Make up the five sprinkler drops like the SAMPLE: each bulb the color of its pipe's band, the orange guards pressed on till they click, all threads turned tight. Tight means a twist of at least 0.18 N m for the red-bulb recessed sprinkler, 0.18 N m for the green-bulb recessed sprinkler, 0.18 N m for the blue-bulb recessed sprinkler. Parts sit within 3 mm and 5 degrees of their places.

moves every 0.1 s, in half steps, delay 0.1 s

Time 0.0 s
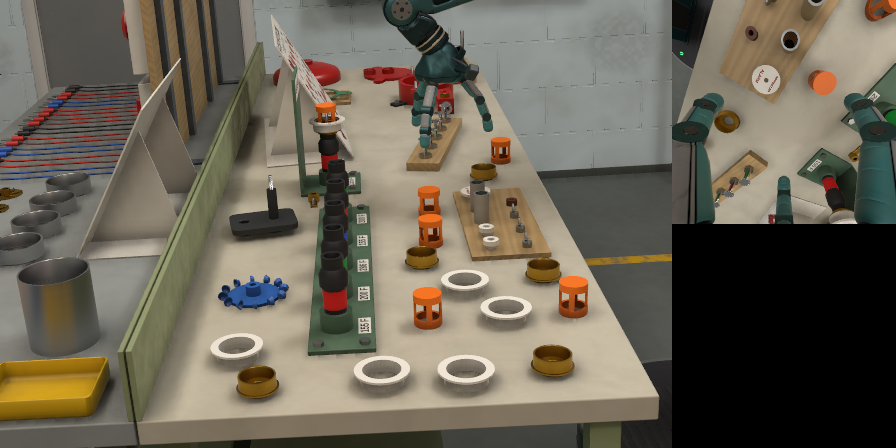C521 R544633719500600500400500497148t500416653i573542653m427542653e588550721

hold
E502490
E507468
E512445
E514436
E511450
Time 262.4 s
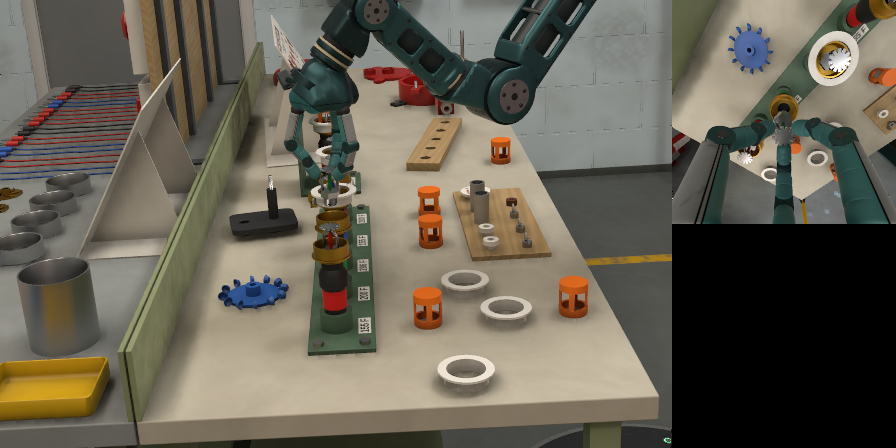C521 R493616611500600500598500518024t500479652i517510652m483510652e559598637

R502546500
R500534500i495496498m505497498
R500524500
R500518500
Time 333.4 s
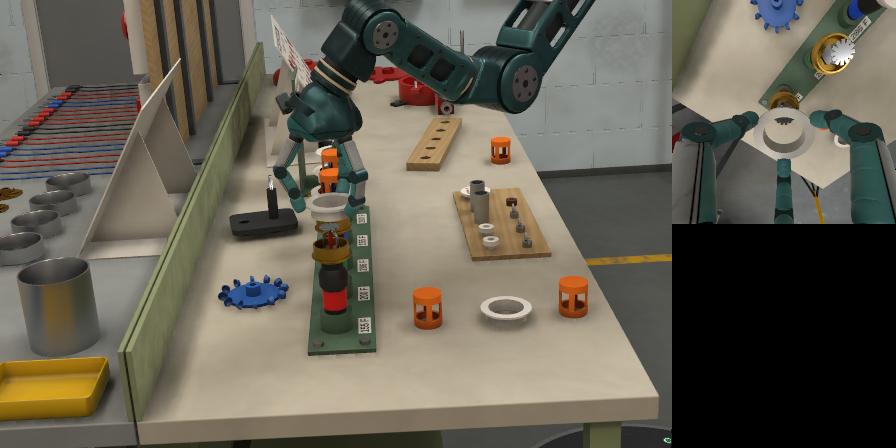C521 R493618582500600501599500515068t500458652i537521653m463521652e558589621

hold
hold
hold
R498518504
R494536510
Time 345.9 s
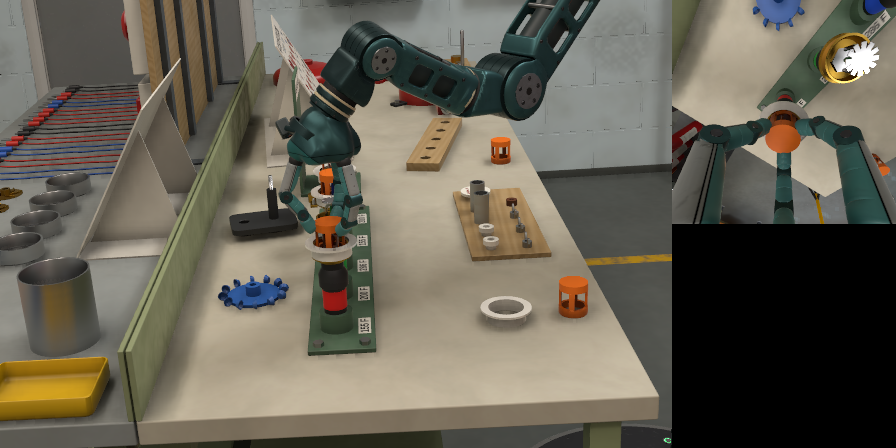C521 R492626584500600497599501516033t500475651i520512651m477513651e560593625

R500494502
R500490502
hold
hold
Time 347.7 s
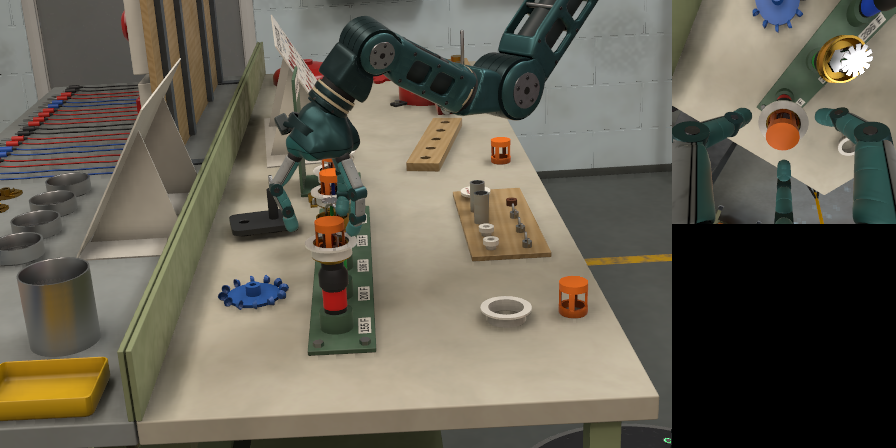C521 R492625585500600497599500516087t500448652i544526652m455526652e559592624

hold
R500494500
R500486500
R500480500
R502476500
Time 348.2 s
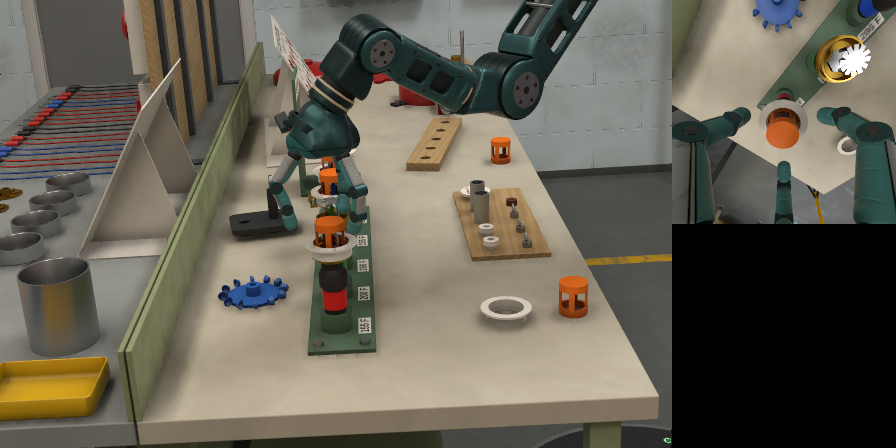C521 R492623585500600497599500516088t500448652i545526652m455526652e559592624

R512466501
R528458499500498500500
R562470501500494500500
R594490504502490500500
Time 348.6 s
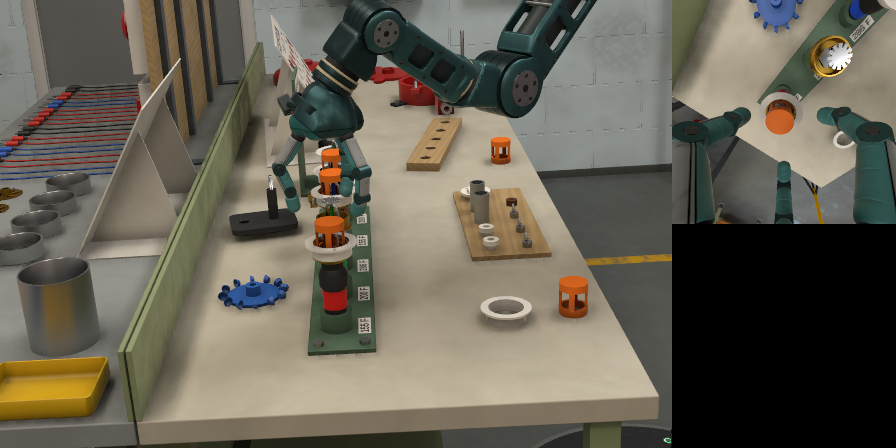C521 R496616584500600497599501517088t500448652i545526652m455526652e561593623

R610514505502490500500
R610530503502490498500
R606544503502490498500
R600550503502490498500
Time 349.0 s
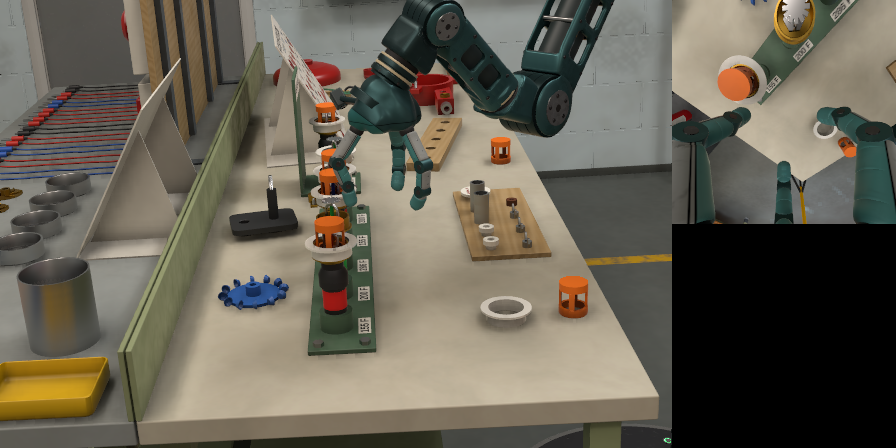C521 R518619585499600498597501524088t500448652i545526652m455526652e576604627

R598558504502490498500
R594562504502490498500
R590568502502492498500
R582572502502492498500
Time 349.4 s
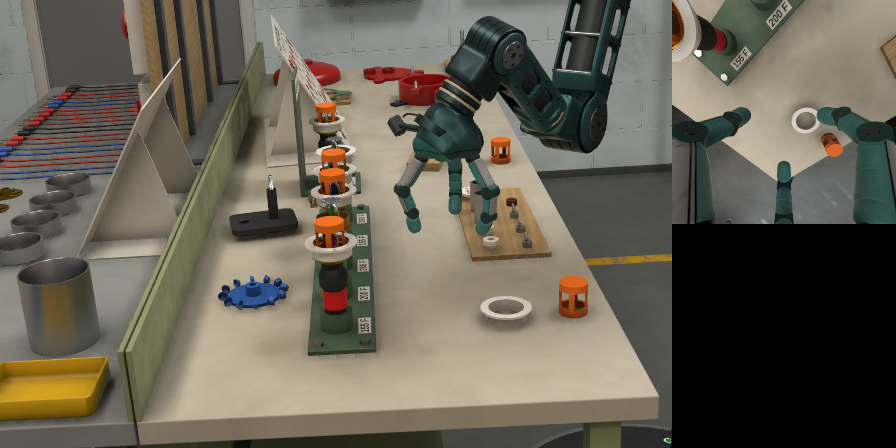C521 R539632586500600499595501531088t500448652i545526652m455526652e591612636

R568576503502492500500
R550572502
R532558501500498500500
R514538501
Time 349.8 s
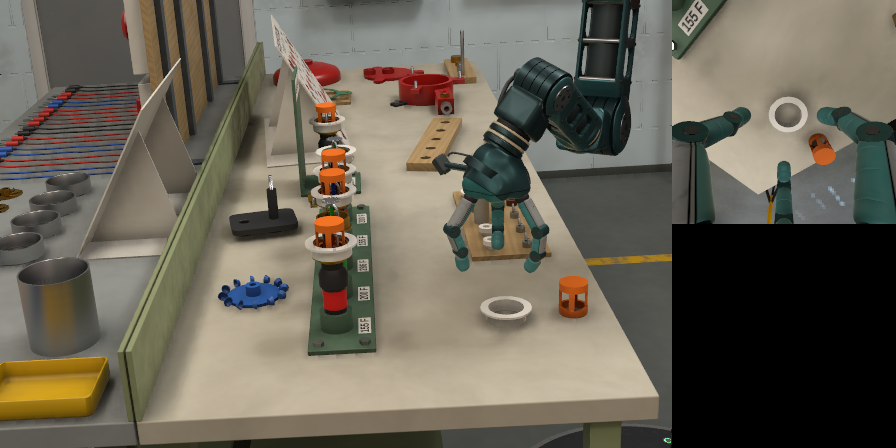C521 R552647586500600500594500535088t500448652i545526652m455526652e600615645

R504522500
R502514500
hold
hold
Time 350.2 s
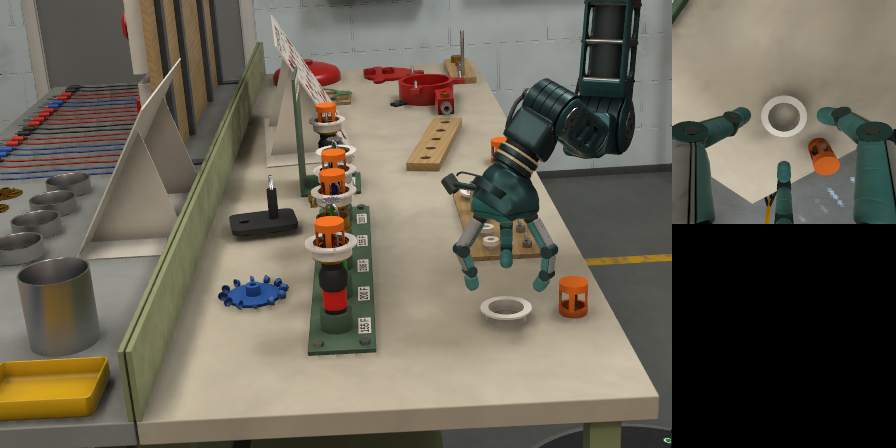C521 R553652586500600500594500535088t500448652i545526652m455526652e601616647

hold
hold
hold
R498524500t500501500i499499500m501499500
R498548500t500509499i490494499m510494499
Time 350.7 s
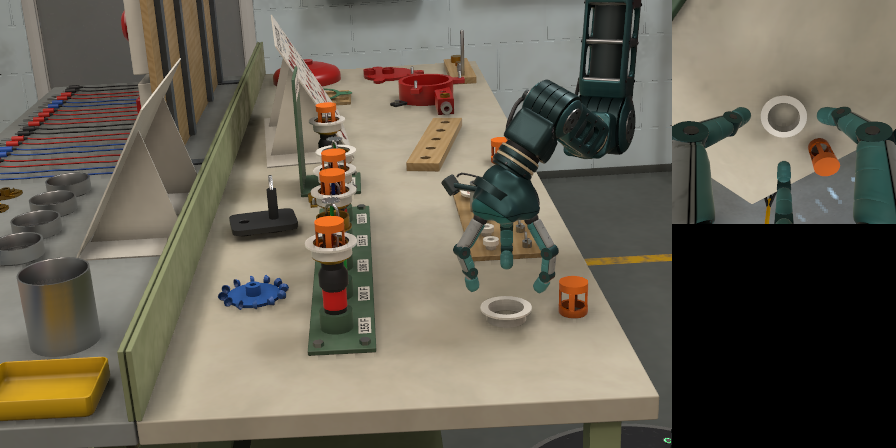C521 R553652586500600500594500535088t500448652i545526652m455526652e601616647

R498556502t500502500i498499500m502499500
R500548502t500507500i492495500m508495500
R500530500t500499501i502501501m498501501
hold
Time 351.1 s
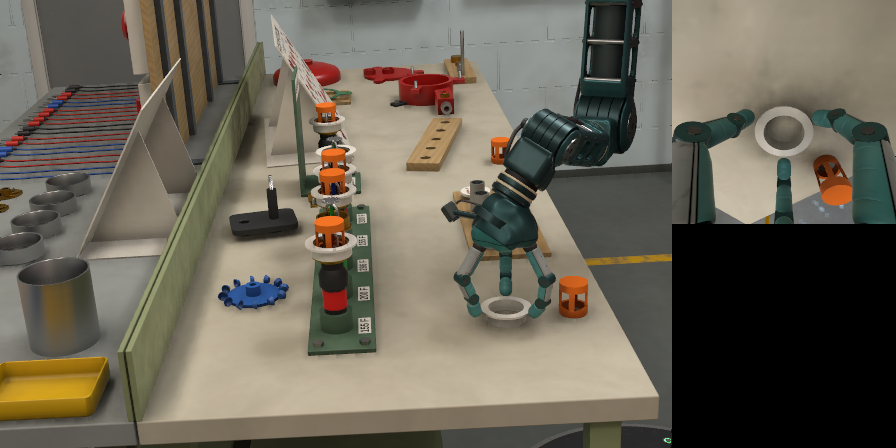C521 R553663587500600500594500535074t500454652i539522652m461523652e602616649

hold
Ri502501500
Rt500503500i497498500m503498500
Rt500505500i496497500m504497500
Rt500505500
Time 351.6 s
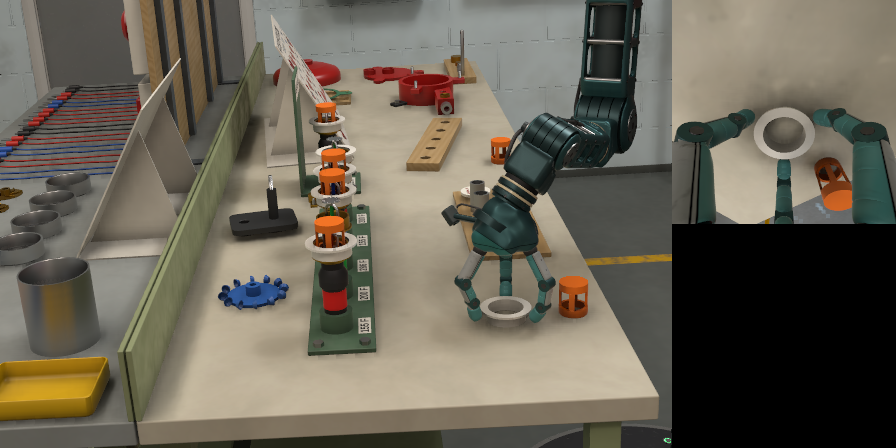C521 R553663586500600500594500535076t500454653i540523653m460523653e603616649

Rt500505500i495497500m504497500
Rt500501500i499499500m501499500
Rt500504499i495497499m505497499
Rt500506498i492496498m508496498
R500498500t500506499
R500496500t500506499i492495498
R500490500
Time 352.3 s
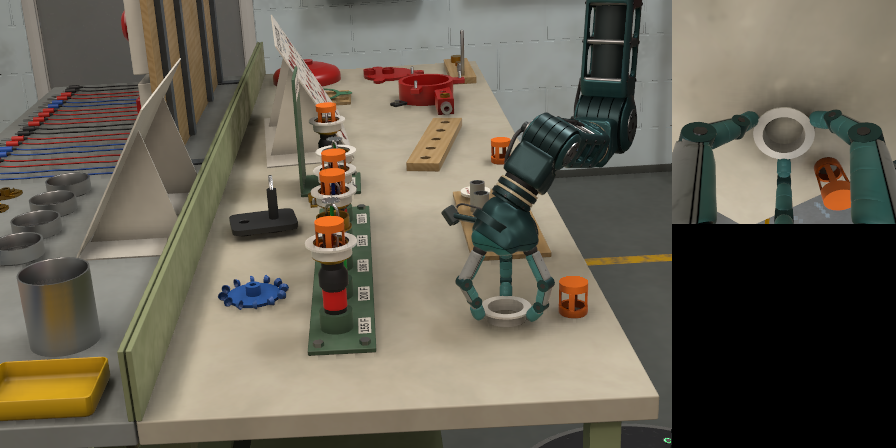C521 R553663587500600500594500535068t500458652i537521652m463521652e603616649

R498484500
R484474505500502500500
R467462513500506500500
R449448520500508500500
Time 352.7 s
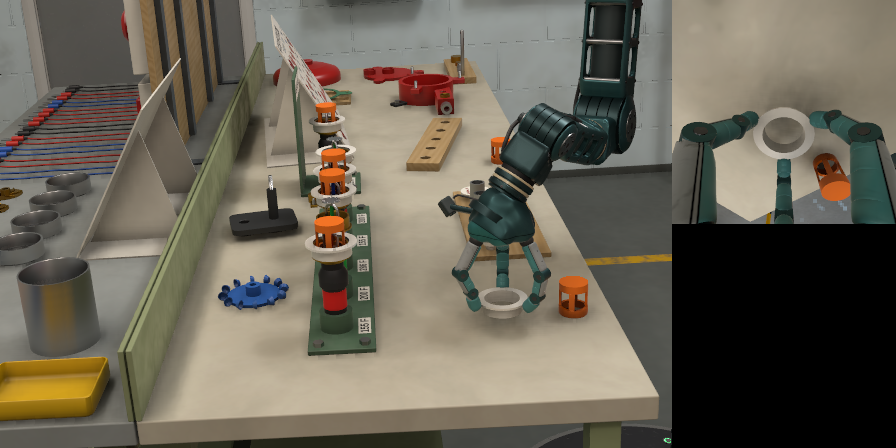C521 R551659587500600500594500534068t500458652i537521652m463521652e602616648

R437436525500512500500
R429430527500514498500
R427428529500514500500
R427430529502514500500
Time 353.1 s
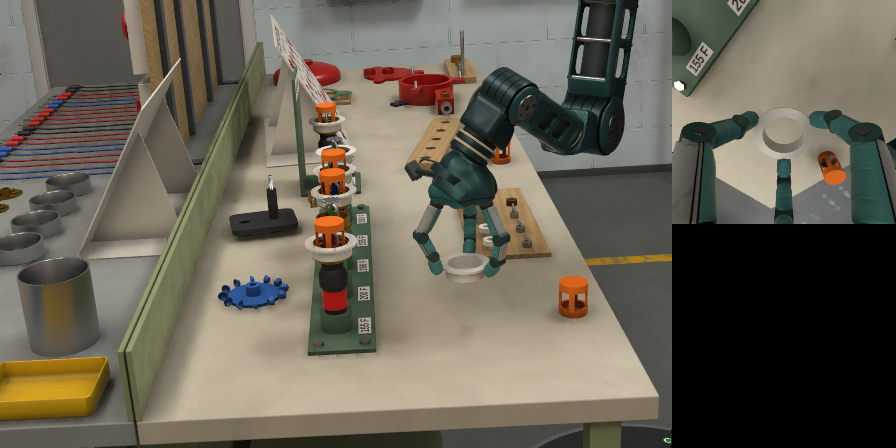C521 R535643593500600499597500525068t500458652i537521652m463521652e593614642

R429432529502514500500
R427432529500514500500
R425434529500514500500
R423434529502514500500
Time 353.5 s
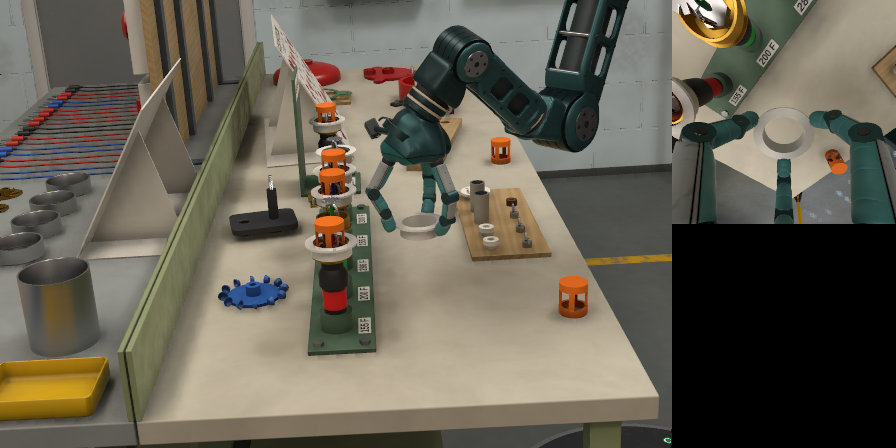C521 R520629599500600499599500514068t500458652i537521652m463521652e580609636

R421436530502514500500
R420442532500516502500
R420450532500516502500
R427466529500514500500
